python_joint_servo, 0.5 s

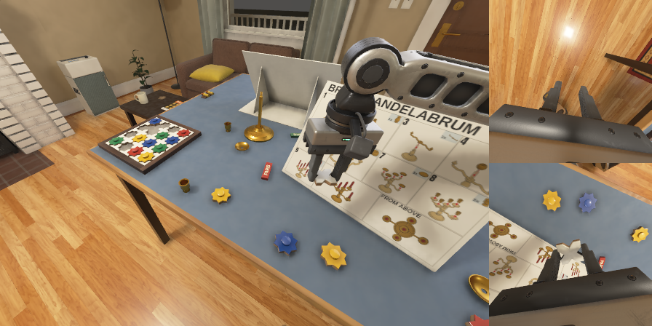R joints 91 61 -80 123 97 -99 73, 361 -229 166, 0 0 -100, 18 98 0, 40. L joints 88 78 -90 61 -89 88 40, 404 609 100, 0 0 -100, 84 -55 0, 34. Torso joints 368. Base. Camera 122 -15 448, 73 -13 -67, -18 -98 0
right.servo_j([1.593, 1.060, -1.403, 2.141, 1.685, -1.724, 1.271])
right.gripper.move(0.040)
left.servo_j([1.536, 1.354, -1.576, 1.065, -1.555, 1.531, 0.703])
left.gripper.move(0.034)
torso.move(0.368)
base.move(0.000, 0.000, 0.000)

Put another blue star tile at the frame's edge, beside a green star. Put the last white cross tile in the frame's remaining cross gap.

right.servo_j([1.592, 1.065, -1.402, 2.143, 1.684, -1.722, 1.267])
right.gripper.move(0.030)
left.servo_j([1.537, 1.353, -1.576, 1.066, -1.557, 1.533, 0.705])
base.move(-0.018, -0.002, 0.223)
